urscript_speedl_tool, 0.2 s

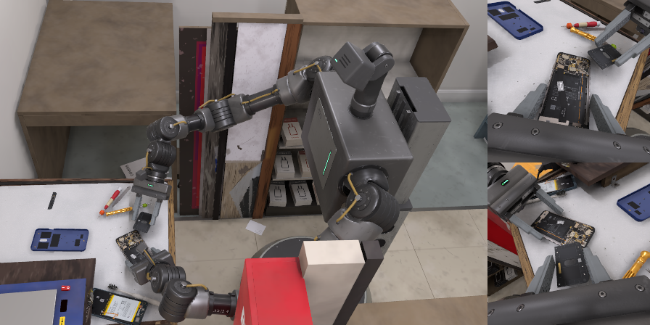R -191 1256 898, -19 65 -74, -97 0 25, 49. L -184 1285 777, -46 60 66, 82 0 58, 74. Camera 1300, 7 73 68, 100 -9 0

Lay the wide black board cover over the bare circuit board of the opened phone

speedl(in_tool([0.056, 0.021, 0.048, -0.52, -0.02, 0.49]), a=5) # right
rq_move(153) # right
speedl(in_tool([0.000, 0.000, 0.000, 0.00, 0.00, 0.00]), a=5) # left
rq_move(96) # left
